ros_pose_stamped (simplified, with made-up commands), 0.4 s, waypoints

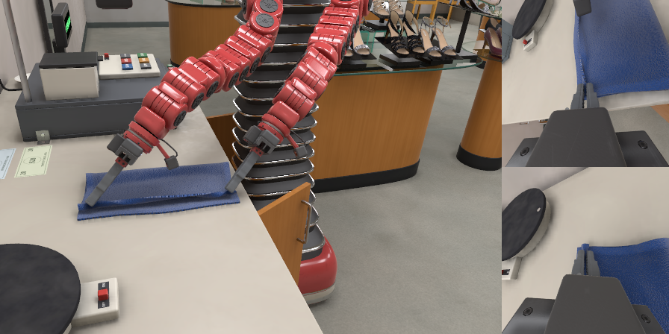R 641 -673 27, 31 -68 -66, -88 4 -47, 4. L 655 -392 26, 32 -68 -66, -88 4 -47, 4. Camera 1395 -595 501, -83 28 -49, 29 96 4
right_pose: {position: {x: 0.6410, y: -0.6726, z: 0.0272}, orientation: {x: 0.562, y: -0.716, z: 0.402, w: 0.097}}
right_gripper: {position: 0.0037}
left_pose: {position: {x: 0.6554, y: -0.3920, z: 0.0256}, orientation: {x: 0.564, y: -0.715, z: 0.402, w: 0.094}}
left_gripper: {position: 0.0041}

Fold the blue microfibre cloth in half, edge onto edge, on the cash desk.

right_pose: {position: {x: 0.6410, y: -0.6733, z: 0.0270}, orientation: {x: 0.562, y: -0.716, z: 0.402, w: 0.097}}
right_gripper: {position: 0.0033}
left_pose: {position: {x: 0.6544, y: -0.3929, z: 0.0263}, orientation: {x: 0.565, y: -0.714, z: 0.402, w: 0.097}}
left_gripper: {position: 0.0040}
